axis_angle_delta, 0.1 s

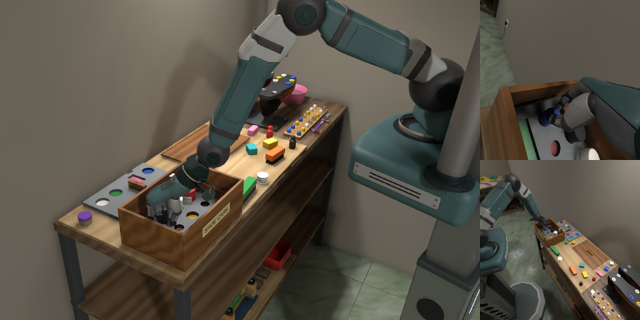R 464 435 78, 3 1 -100, 68 73 3, 3, tips 16 34 124, 16 59 125, 7 45 62. Base. Camera -247 961 774, 58 -65 -50, -73 -69 4

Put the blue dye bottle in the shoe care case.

position: 0.0 0.0 -0.6; rotation: -0.55 -0.55 -0.63 0.2; gripper: 0.0; thumb: 0.2 1.5 -0.5; index: 0.2 -1.4 -0.6; middle: 0.0 0.0 0.0
